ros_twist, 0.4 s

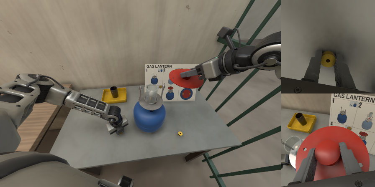R 493 -66 398, 48 59 -65, 78 -63 1, 41. L 321 221 16, 0 1 -100, 76 -65 0, 23. Base. Head 17 45. Camera 118 23 610, 68 20 -71, 29 -96 0

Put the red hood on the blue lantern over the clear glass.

right_twist: {linear: {x: -0.071, y: 0.242, z: -0.001}, angular: {x: 0.00, y: 0.00, z: 0.00}}
right_gripper: {position: 0.034}
left_twist: {linear: {x: 0.000, y: 0.000, z: 0.000}, angular: {x: 0.00, y: 0.00, z: 0.00}}
left_gripper: {position: 0.016}
cmd_vel: {linear: {x: 0.000, y: 0.000}, angular: {z: 0.000}}
head: {pan: 0.00, tilt: 0.00}
